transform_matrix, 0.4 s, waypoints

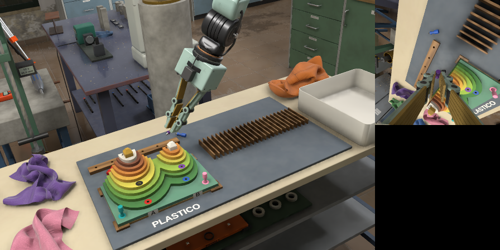R 856 321 140, 34 35 -87, -94 7 -34, 12. Camera 116 1029 751, 59 -62 -52, -75 -65 -9
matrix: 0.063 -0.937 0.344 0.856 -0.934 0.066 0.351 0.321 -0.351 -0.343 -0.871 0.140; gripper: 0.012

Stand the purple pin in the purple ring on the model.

matrix: 0.225 -0.892 0.392 0.832 -0.969 -0.165 0.183 0.343 -0.099 -0.421 -0.902 0.174; gripper: 0.000
